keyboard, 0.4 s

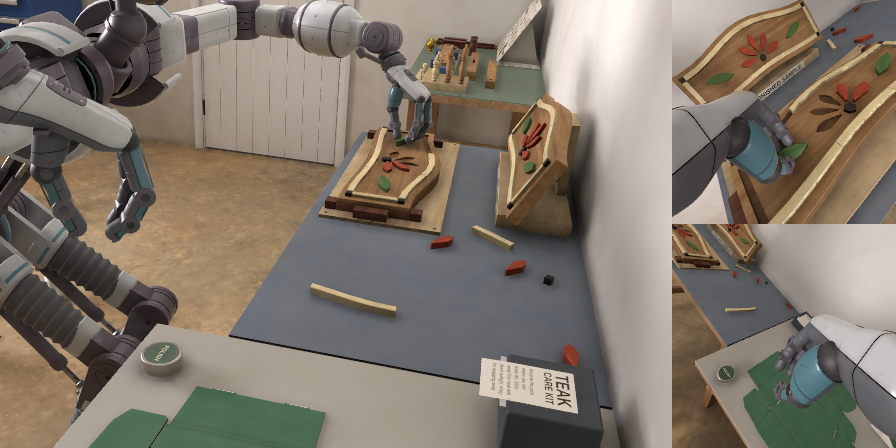R -239 336 668, -1 100 0, 97 1 23, 19, tips 21 39 153, 33 78 155, 9 78 155. L 205 550 1668, -8 99 -14, -82 2 57, 15, tips 22 -42 152, 33 -79 154, 9 -76 153. Camera 609, 3 44 90, 100 -6 0

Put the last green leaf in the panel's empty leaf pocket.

L> d1 w1 x5 thumb 0 -2 0 index 0 3 0 middle 0 2 0
